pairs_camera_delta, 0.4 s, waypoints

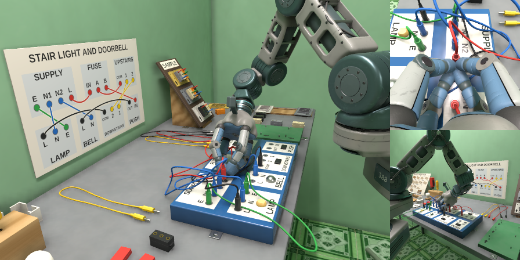R 80 95 720, -28 86 -43, -43 29 85, 0, tips 0 -11 157, 14 0 158, 0 7 157, -10 0 159. Base. Camera 396, -5 -94 -33

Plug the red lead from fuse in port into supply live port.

position x=-1 y=+2 z=+1 rotation rx=+0.3 ry=-0.4 rz=+0.1 grip=+23 thumb thumb_x=+0 thumb_y=-8 thumb_z=+0 index index_x=+3 index_y=+0 index_z=-1 middle middle_x=+0 middle_y=+15 middle_z=+1 ring ring_x=-10 ring_y=+0 ring_z=-2 | base forward=+0 left=+0 turn_left=+0.0
